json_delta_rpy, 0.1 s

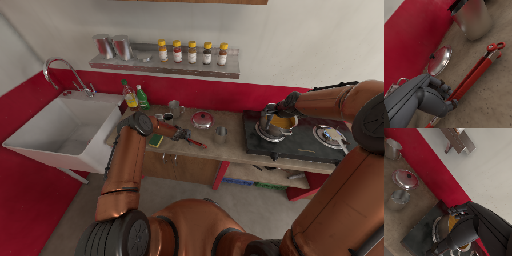R 549 -269 1126, 0 0 -100, 100 0 0, 81, tips 13 -10 103, 18 89 104, 3 90 105, -11 90 102. L 606 119 805, 1 0 -100, -95 30 0, 7, tips 13 -29 103, 17 -49 104, 3 -50 104, -11 -58 101. Camera 56 11 1616, 62 9 -78, 14 -99 0

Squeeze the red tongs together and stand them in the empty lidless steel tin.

{"left": {"position": {"x": 0.3, "y": -0.2, "z": 10.9}, "rotation": {"roll": -1.0, "pitch": 0.1, "yaw": 0.2}, "grip": 0.00, "thumb": {"thumb_x": -0.1, "thumb_y": -1.0, "thumb_z": -0.4}, "ring": {"ring_x": 0.0, "ring_y": 1.1, "ring_z": 0.0}}}
